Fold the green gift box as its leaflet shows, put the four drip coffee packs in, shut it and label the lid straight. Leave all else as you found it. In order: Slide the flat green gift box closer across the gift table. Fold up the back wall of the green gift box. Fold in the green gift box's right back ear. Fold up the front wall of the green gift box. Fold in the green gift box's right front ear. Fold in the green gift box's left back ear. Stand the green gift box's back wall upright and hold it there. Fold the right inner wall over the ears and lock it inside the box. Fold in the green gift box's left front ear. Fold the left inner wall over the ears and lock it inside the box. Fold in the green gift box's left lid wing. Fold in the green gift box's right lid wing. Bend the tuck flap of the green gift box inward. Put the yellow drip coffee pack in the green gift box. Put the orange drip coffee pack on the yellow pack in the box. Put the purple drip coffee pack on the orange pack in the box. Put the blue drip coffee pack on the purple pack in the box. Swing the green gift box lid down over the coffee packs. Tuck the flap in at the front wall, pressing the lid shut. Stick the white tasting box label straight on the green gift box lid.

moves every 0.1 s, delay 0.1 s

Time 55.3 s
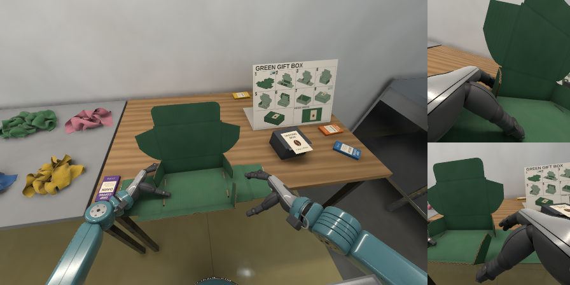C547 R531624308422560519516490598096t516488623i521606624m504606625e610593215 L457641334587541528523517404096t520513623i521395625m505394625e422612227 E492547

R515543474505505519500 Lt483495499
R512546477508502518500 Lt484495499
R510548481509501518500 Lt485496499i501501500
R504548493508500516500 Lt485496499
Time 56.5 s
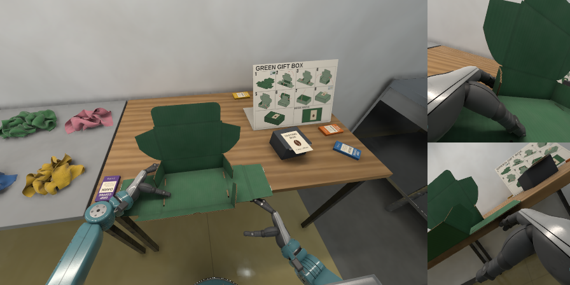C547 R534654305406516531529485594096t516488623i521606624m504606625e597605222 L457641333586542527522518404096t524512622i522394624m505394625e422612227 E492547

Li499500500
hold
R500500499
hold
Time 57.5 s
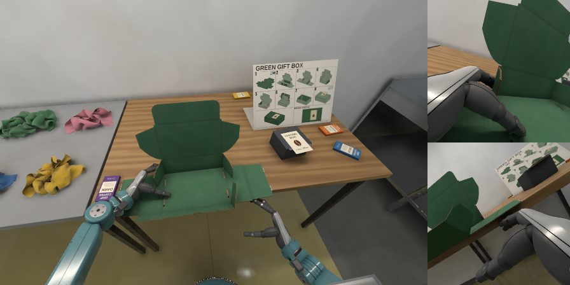C547 R534654304406516531529485594096t516488623i521606624m504606625e597605222 L457642333587542527521518404096t524512622i521394624m505394625e422612227 E492547

Lt489495500
Lt489495500
hold
hold
Li500503501
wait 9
Re495502496 Li500504501
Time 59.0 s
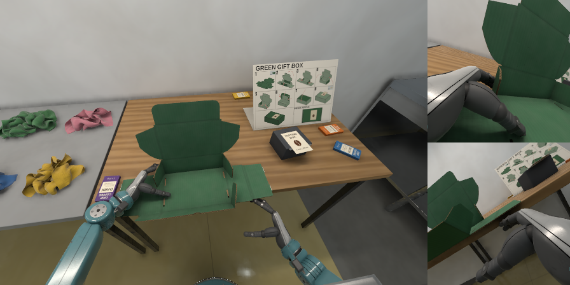C547 R534654304406516531529485594096t516488623i521606624m504606625e597605222 L457642333587542527521517404096t524512622i521394624m505394625e422612227 E492547

Re490503492 Li500505501
Re488504490 Li500505501
Re488503491 Li500505501
R501492500499500497500e496498487 Li500507502
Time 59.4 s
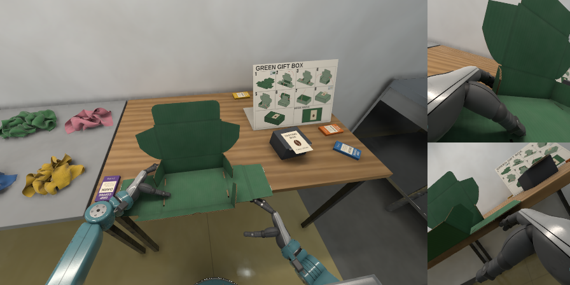C547 R534654304406516531529485594096t516488623i521606624m504606625e592606218 L457641333587542527521517404096t524512622i521397624m505394625e422612227 E492547

R502477501498500492500e511488483
R503467501497500487500e522481481 Li500507502
R501464502496500484500e524479484 Li500509502
R499465503495501482500i501500500
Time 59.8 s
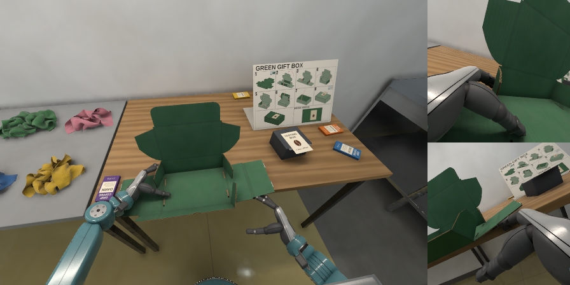C547 R535645305409529531527484595096t516488623i520605624m504606625e597602213 L457641333587542527522518404096t524512622i521400625m505394625e422612227 E492547

R497466505495502481500 Li500509502
R498471507496500481500 Li500507502
R501477511499495482500i502502499
R503483515501491483500 Li500507501
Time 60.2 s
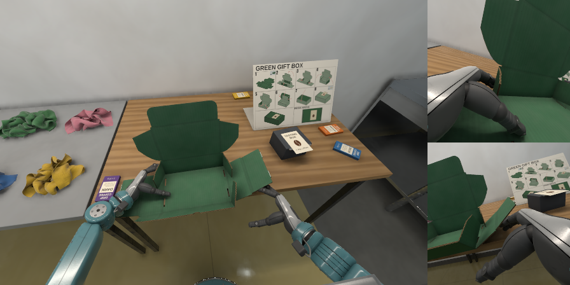C547 R535634307421554528523484596096t516488623i521605624m504606625e606595212 L457641333586542527522518404096t525511622i521402626m505394625e422612227 E492547

R503486517502489483500
R501489513504492484500
R496490506507498486500 Li500506501
R490492499510505488500 Li500506502
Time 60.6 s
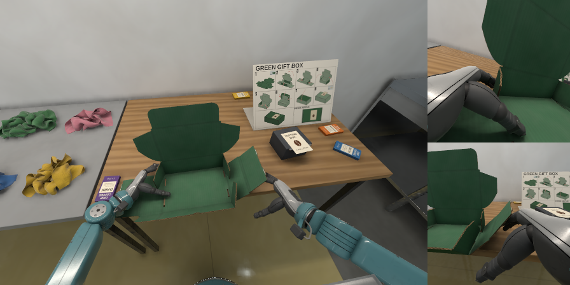C547 R536629312435572523507475597096t516488623i522606624m504606625e617590227 L456641333586542527522518404096t524511622i521405626m505394625e422612227 E492547

R486493495512509489500
R484494493513511490500i500499500e451528460 Li500505501
R484494493513512490500i500498500e444524458 Li500504500
R484495493513512490500i500496501e438517457 Li500502500
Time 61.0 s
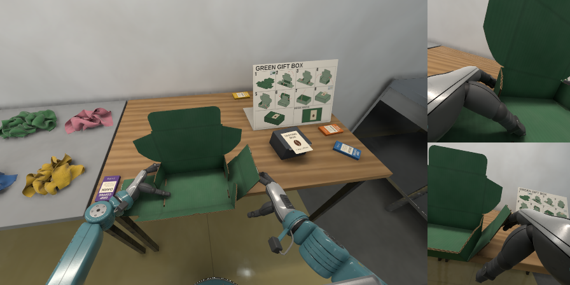C547 R531626310451575545515457589096t516488623i521605624m504606625e599600212 L457641333587542527521518404096t524511622i521405627m505394625e422612227 E492547

R483495493513512490500i500494502e439510462 Li499500500
R481496495514511489500i500493503e445505472
R479497498514510488500i500493502e456505486
R477496500513508487500i501496501e470507500 Li500502500
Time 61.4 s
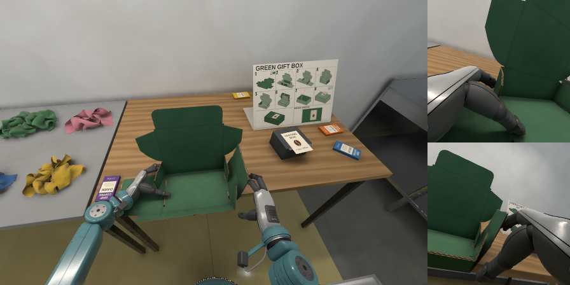C547 R524624309471570565521438576096t516488623i521598626m504606625e576604201 L457642333587542527521518404096t524511622i520403626m505394625e422612227 E492547

R477495502512507488500e482510511 Li500502500
R480494505509500490500e498511520 Li500501500
R485495510503490493500e517510527 Li500503501
R489497514497483495500e526508529 Li501503501
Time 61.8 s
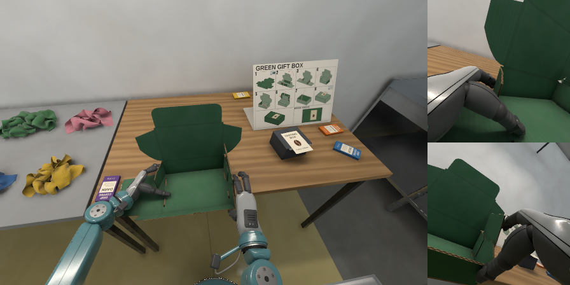C547 R516621311481565573512427567096t515487622i521596626m504606625e575608208 L457641333587542527521518404096t524510622i520402626m505394625e422612227 E492547

R490496516495481497500e526506530 Li501503501
R490496515494481497500 Li501502500
R490497514492482497500
R490500513490483495500t501502501i500501500
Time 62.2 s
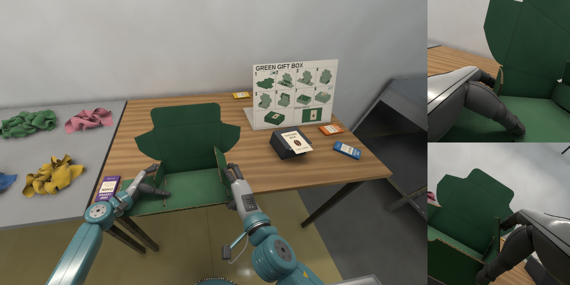C547 R512620317466572560490433574096t515486622i521596626m504606625e587609223 L456641333586542528522518404096t524510622i520402626m505394625e422612227 E492547

R491501512488484494500t501503501 Li501503501
R492503511486485493500t501504501
R492504511486487493500i501500500 Li501505501
R493505510485489491500t501504501 Li501507501
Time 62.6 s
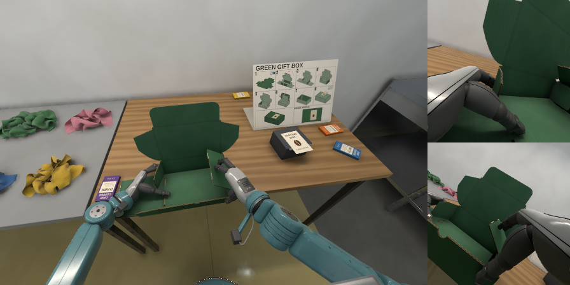C547 R508621320462583542471447579096t515486622i520598626m504606625e596607242 L456642333586542528522518404096t524510622i520401626m505394625e422612227 E492547

R494506507485491489500t501505501 Li502507502
R495507506485492487500i501501500 Li502508502
R496508505486494487500t501504500
R496509505486496485500t500503500 Li501506501
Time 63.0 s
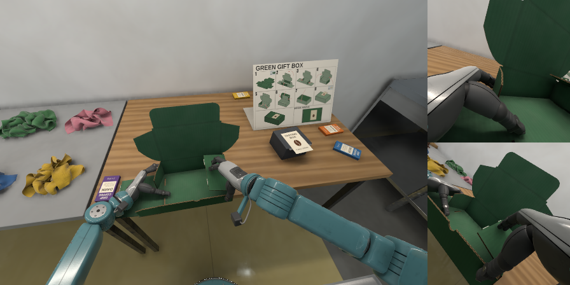C547 R506624322473594520454469583096t516490623i521598626m504606625e597603261 L456641333586542528523518404096t524510622i521403626m505394625e422612227 E492547

R497510505487497484500i500500499
R500509503491494486500i500503499
R505508499496488490500t498502500i500506498 Li501503501
R509507495501483494500i500507499
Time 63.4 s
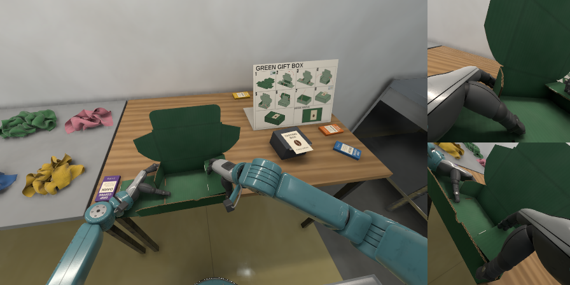C547 R507628322492600505441491580096t517491623i521601625m504608625e592599275 L457641333586542528523518404096t524510622i521404626m505394625e422612227 E492547

R511506493503480496500t497501500
R509504495503483498500e520485504
R504503498501491499500t499499501m499497501
R501502499t500496500m499496501 Li500504500
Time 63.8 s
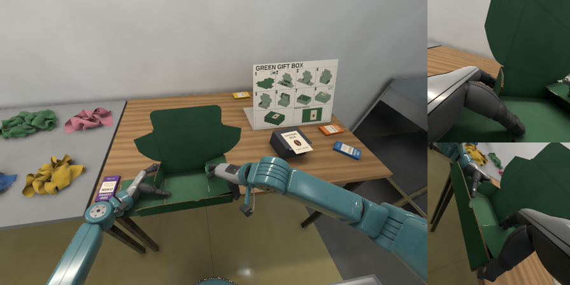C547 R510629320494600508424490564096t515492623i521606624m504609625e599594276 L457641333586542528522518404096t524510622i522403627m505394625e422612227 E492547

Rt500496500 Li500503500
Rm501495501
hold
Lt489498500i499502501
Rm500495501 Li499503501
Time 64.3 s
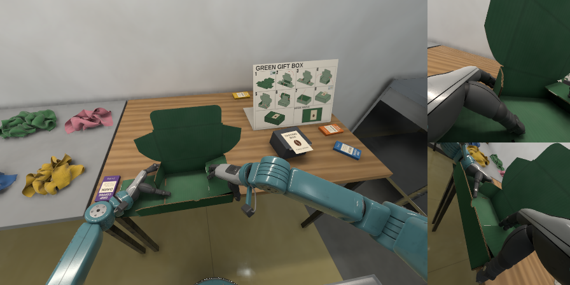C547 R510629320494600507424491564096t515487623i521606624m504608625e599594276 L457641333587542527522518404095t524509622i521404626m505394625e422612227 E492547

hold
hold
Rm500495501
hold
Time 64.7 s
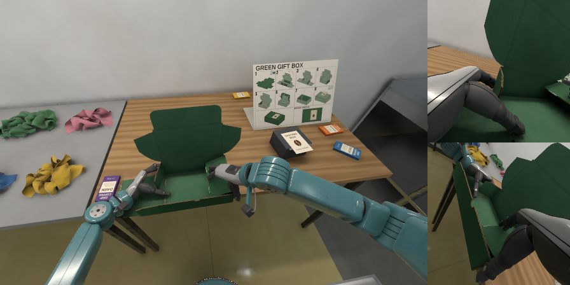C547 R510629320494600507424491564096t515487623i521606624m504607625e599594276 L457641333586542527522518404096t524510623i520403626m505394625e422612227 E492547

hold
Li501503500
hold
Li501503501
Li500504501
R501502502501497499500t500510501i500491501m500494500
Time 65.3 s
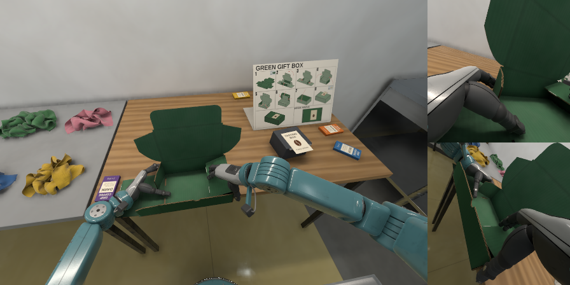C547 R510629320494600507424491564096t515488623i521606624m504606626e599594276 L457641333587542527521518404096t524510623i521404626m505394625e422612227 E492547

R503504505502492498500m500495500 Li500503501
R503506507504489497500t500509501i500493501m500495500 Li500502500
R502507508505489497500t500501500i500494500m499495500
R501507509505490498500i500494500m499495500
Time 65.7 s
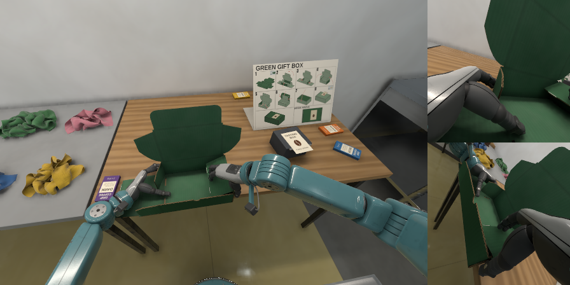C547 R511630321495599510418490557088t515497624i521597625m505602625e600592277 L457641333586542527522518404096t524510622i521403626m505394625e422612227 E492547

R501506510505491499500t500499500m499494500 Li500504501
R501506511506491499500i500495500m500494500
R500506511506492498500i500494500m500499500 Li500505501
R501506510505493497500t500502500i500499500m500499500 Li500504501
